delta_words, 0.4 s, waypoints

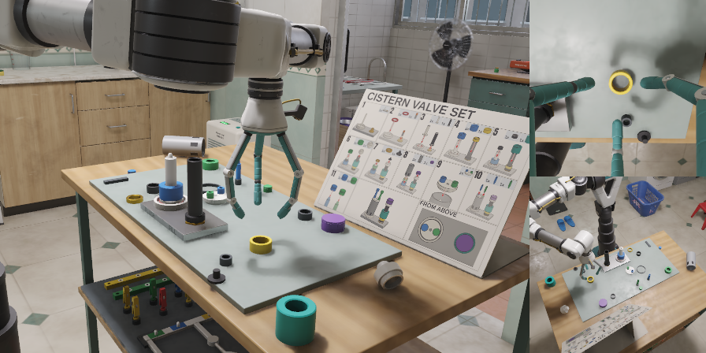R 3 347 878, -1 100 0, 11 0 -99, 68, tips 0 -41 199, 35 20 199, -35 20 199. Base. Camera 1240, 1 31 95, 100 -3 0

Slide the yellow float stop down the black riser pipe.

R right 3 down 35 near 3 tipaway 0 open 1t500500500i500500500m500500500 B500500500
